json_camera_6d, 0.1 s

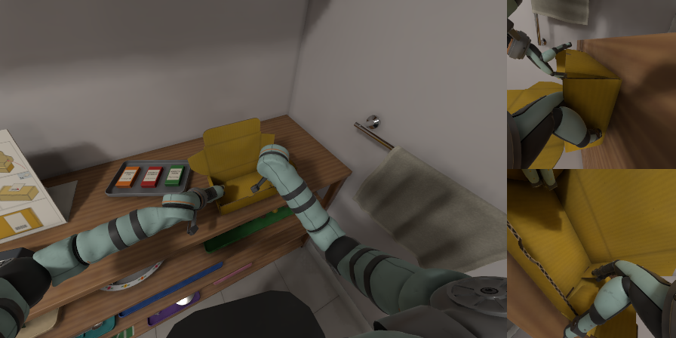R 67 39 656, 36 61 70, -38 -60 71, 81, tips 12 -11 103, 19 91 103, 3 89 105. L -139 86 651, -23 9 97, -88 40 -25, 5, tips 9 -29 103, 18 -47 103, 3 -48 104. Base. Head -13 43. Camera 1420, 2 -68 -73
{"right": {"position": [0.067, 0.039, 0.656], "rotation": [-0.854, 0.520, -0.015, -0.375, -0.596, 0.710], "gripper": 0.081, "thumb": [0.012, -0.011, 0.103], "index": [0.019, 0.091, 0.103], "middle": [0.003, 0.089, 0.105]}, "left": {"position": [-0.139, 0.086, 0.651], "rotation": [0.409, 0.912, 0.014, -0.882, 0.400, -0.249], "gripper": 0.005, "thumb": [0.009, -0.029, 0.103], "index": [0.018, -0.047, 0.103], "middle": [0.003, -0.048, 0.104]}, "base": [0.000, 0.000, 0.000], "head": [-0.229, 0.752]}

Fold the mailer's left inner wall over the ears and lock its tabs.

{"right": {"position": [0.066, 0.040, 0.657], "rotation": [-0.847, 0.531, -0.010, -0.378, -0.589, 0.714], "gripper": 0.081, "thumb": [0.013, -0.010, 0.103], "index": [-0.001, 0.086, 0.100], "middle": [0.022, 0.089, 0.104]}, "left": {"position": [-0.141, 0.092, 0.659], "rotation": [0.398, 0.917, 0.035, -0.887, 0.394, -0.240], "gripper": 0.000, "thumb": [0.013, -0.039, 0.100], "index": [0.017, -0.044, 0.103], "middle": [0.003, -0.047, 0.103]}, "base": [0.000, 0.000, 0.000], "head": [-0.229, 0.752]}
